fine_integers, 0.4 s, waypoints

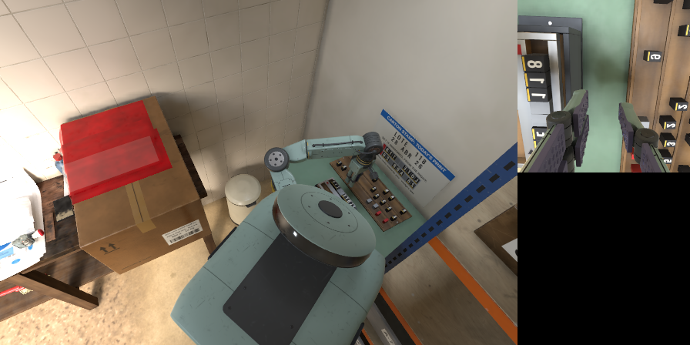R 626 37 141, 0 0 -100, 92 -40 -1, 30. Base. Camera -184 -56 1209, 45 35 -82, 62 -79 0
62648,3730,14092,-26261,-17127,16,2959,0,0,0

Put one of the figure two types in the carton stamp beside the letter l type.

70266,-7859,7112,-26040,-17538,-26,2907,-5,1,1
